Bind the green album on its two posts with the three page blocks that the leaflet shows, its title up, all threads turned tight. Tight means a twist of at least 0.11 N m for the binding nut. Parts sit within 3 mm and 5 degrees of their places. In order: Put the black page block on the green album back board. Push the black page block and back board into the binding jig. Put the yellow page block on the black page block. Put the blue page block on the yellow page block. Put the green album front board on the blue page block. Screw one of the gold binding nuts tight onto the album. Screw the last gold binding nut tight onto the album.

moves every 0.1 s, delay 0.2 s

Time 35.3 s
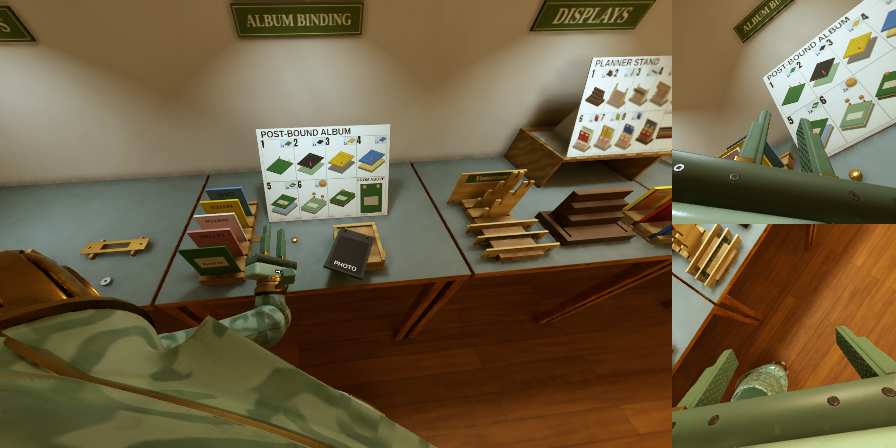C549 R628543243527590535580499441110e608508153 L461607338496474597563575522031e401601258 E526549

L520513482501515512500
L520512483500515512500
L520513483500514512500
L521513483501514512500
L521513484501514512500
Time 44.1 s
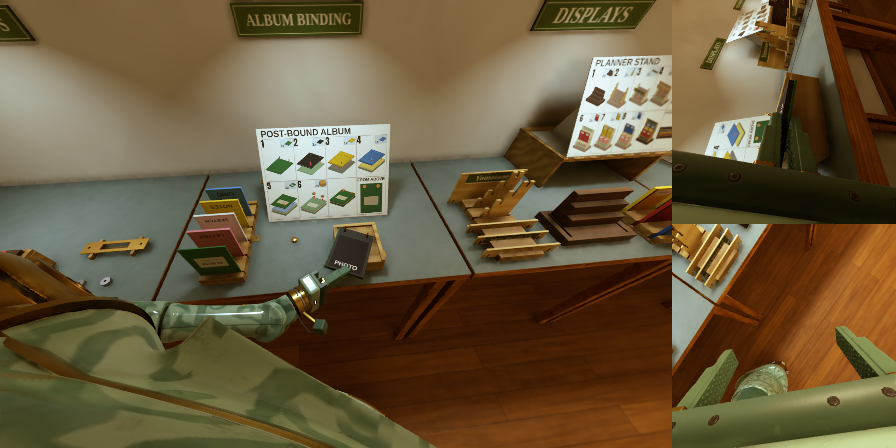C549 R628543243527590535580499441110e608508153 L507630322579507561492600500008e399596276 E526549

L510501502501490500500
L511500504500489500500
L513499504500488500500
L513500504500488500500
L511499504500490500500
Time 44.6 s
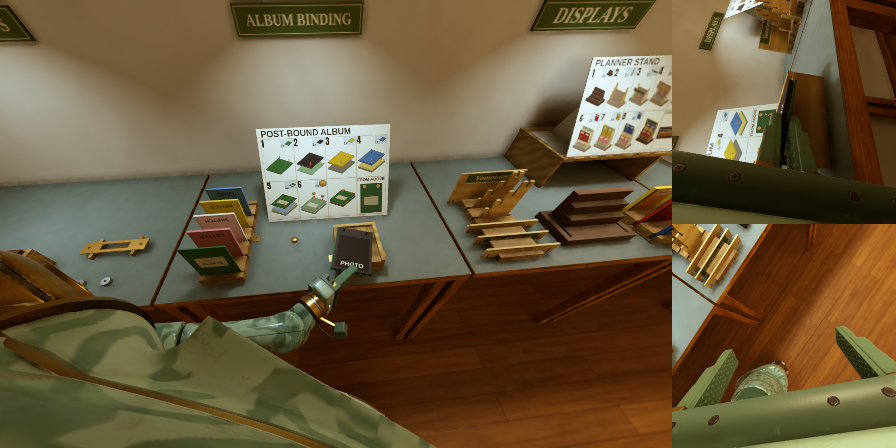C549 R628543243527590535580499441110e608508153 L512630323567507574491600500008e408604267 E526549

L509499504500492500500
L508500503500493500500
L507499503500495500500
L504499502500496500500
L502499502
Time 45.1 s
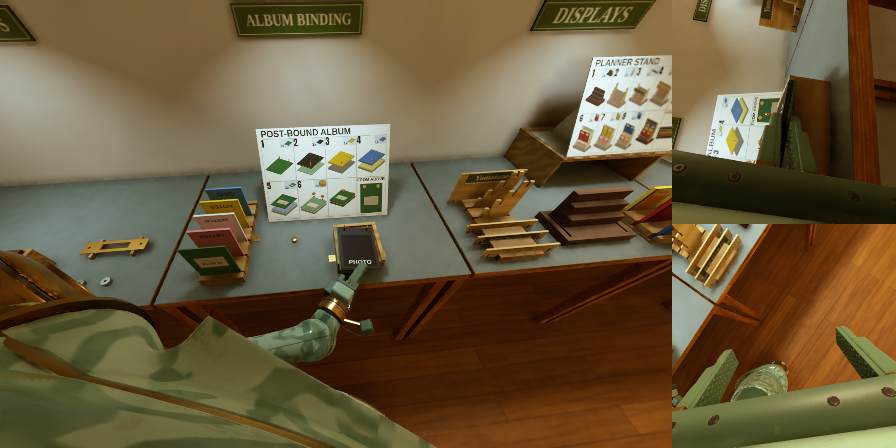C549 R628543243527590535580499441110e608508153 L518630325554507584491600498008e421611260 E526549

L501500501
hold
hold
hold
hold
